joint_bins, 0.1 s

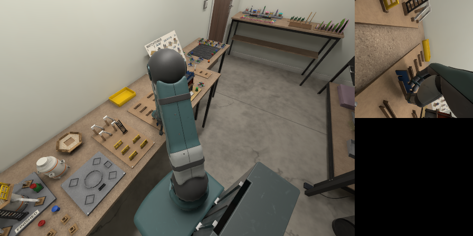R joints 27 31 135 -36 -50, 485 -232 27, 12 -58 -81, 98 19 0, 13, tips 15 33 124, 24 60 125, 6 61 125. Torso joints 643. Base. Head -45 50. Camera -6 119 732, 45 -45 -77, -71 -71 0

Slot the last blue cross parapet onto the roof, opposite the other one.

128 128 128 128 128 12 128 128 128 128 128 128 128 128 128 128 128 128 128 128 128
